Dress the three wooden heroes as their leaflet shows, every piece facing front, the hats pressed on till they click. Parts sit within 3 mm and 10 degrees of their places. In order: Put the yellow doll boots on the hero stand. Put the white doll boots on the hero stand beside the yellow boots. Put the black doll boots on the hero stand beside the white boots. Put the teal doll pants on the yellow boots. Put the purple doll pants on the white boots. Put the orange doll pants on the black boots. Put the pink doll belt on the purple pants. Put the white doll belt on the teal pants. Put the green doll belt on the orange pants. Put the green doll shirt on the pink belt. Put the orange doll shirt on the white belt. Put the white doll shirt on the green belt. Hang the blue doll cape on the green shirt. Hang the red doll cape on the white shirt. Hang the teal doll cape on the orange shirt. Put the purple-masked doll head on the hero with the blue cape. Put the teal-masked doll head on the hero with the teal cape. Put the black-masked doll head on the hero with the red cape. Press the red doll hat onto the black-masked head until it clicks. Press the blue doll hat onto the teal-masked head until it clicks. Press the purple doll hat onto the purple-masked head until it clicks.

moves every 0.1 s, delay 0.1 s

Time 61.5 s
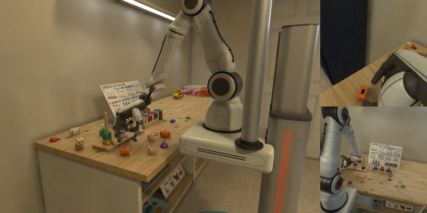C512 R460585474502588453400501497029t522531676i521602678m509562605r486557594l469555584e536441481

hold
R500499500500500500500
hold
R500501498
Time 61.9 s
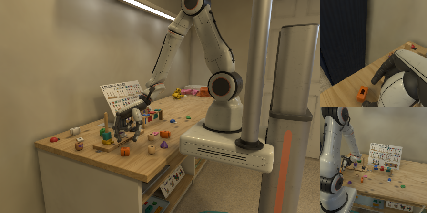C512 R460585474502588453400501497029t522531676i521602678m509562605r486557594l469555584e536441481

R499506490
R498511483
R498516484
R499519490t500502500i500496500
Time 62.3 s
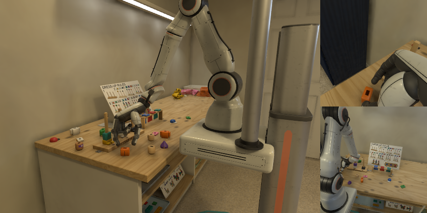C512 R459588469503588453400501496029t522531676i521602678m509562605r486557594l469555584e534442481

R501518495t500504500i500495500
R501513498i500495500
R501507499t500503501i500495500
Rt500503501i500495500
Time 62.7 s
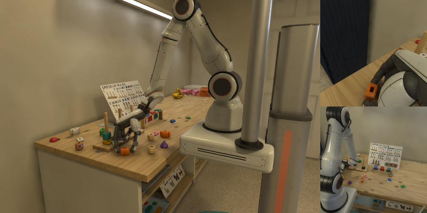C512 R459596467503588453400501496023t522535676i522597678m509562605r486557594l469555584e527446483

Rt500504500i500494500
Rt500506500i500494500
Rt500505499i500496499
Rt500509498i501492498m500500496r500500497l501501497
R501498500t501513496i502487496r500500496l501501496
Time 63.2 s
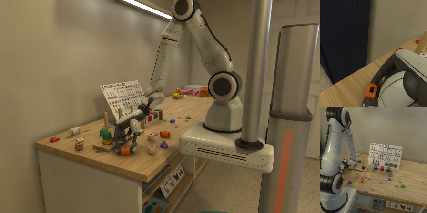C512 R459596467502588453400501497019t522537677i522594679m509562605r486557594l469555584e526446483

R501489501m500500495r500500496
R501478502t501514497i502486496m500500495r500500496l501501496
R503465504499498500500t501515497r500500496
R505456509498495499500i501487497m500500496r500501496l501501497
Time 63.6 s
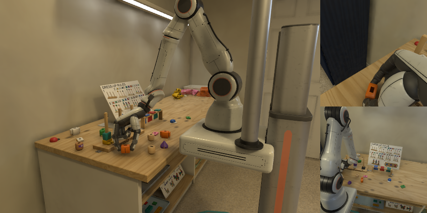C512 R459591467502588453400501497018t522538676i522592678m509562599r486557589l470557580e530444481

R510451519499491498500m500500496r500501496l500501497
R513450528500487497500
R512452538500483498500t501514497m500500496r500501496l500501497
R509457544499479499500i502486496m500500496r500501496l500501497
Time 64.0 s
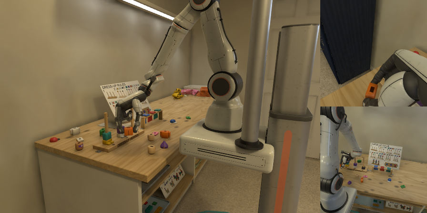C512 R463571475508588453401502485018t522538677i521593678m509562594r486558584l470558576e545438476

R504462551499476500500
R500469553499475501500m500501497r499502498
R495475557499474501500
R492483556499474500500
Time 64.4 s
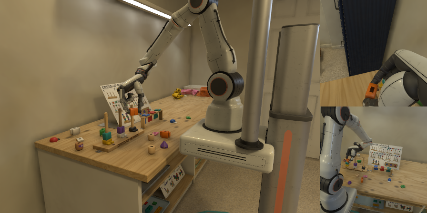C512 R465554496521589459411500454018t522538677i521593678m510562590r486559580l469559573e542440484

R489488553499476499500
R488491548499478498500
R487493544499479498500
R488495540500481498500
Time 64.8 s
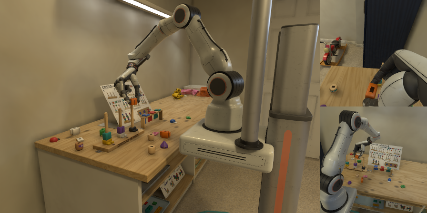C512 R461548519534588467432499427019t522538677i521593678m510563589r486560580l469559573e527453500

R491499532501484499500
R494505523502488499500
R496507514501493499500
hold
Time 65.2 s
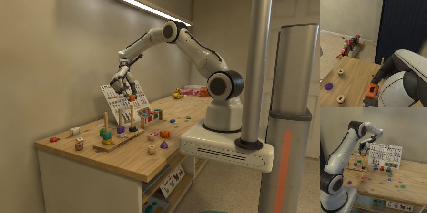C512 R457547533541588477451500413019t522538677i521593678m510563589r486560580l469559573e516467510

R500501501501499500500
hold
hold
R501503500
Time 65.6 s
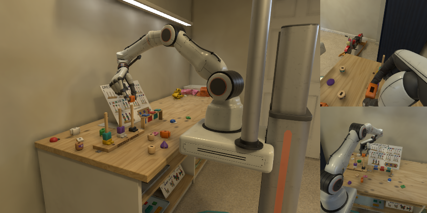C512 R457548535542588479453501412019t522538677i521593678m510563589r486560580l469559573e515469511

R502508500501501500500
R502511500
R501510500501501501500
R501513500
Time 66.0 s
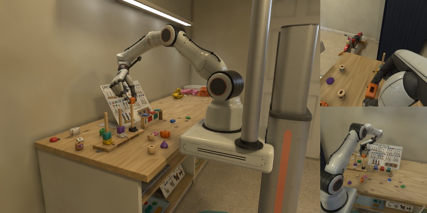C512 R457552535543588479452502412019t522538677i521593678m510563589r486560580l469559573e514469511

R501518499
R501527499
R501535500
R501539500
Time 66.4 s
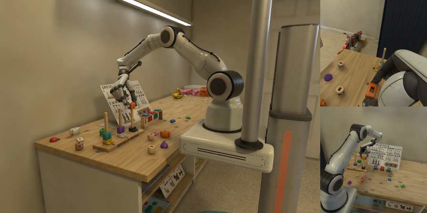C512 R457560535542588479452502412019t522538677i521593678m510563589r486560580l469559573e513471512

R501539500
R501536499
R501531499
R501523500
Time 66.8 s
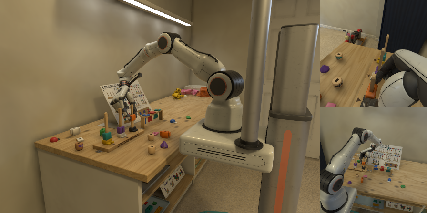C512 R457577535542588479452502412019t522538677i521593678m510563589r486560580l469559573e510478515

R500516500
R500510500
hold
R501499499
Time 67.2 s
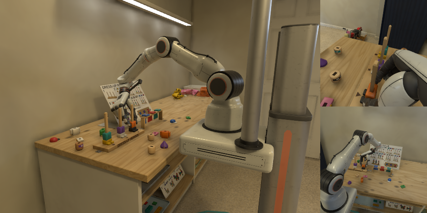C512 R457586535542588479452502412019t522538677i521593678m510563589r486560580l469559573e509482517

R501499499500500500500
hold
Rt500513497m500501500r500501499
Rt500506499i501494499
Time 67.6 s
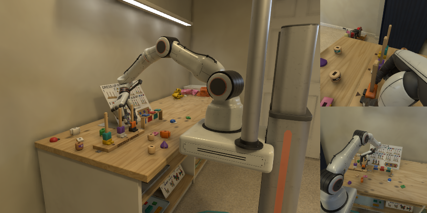C512 R457586535542588479452502412019t522538677i521593678m510564589r486561580l469559573e509482517

R501498500t500499500i500501500m500499500r500499500
R501497500m500499500r500499500
R501496500t500499500i500501500
R501494499t500498500i500502500
R501491499t500497500i500503500
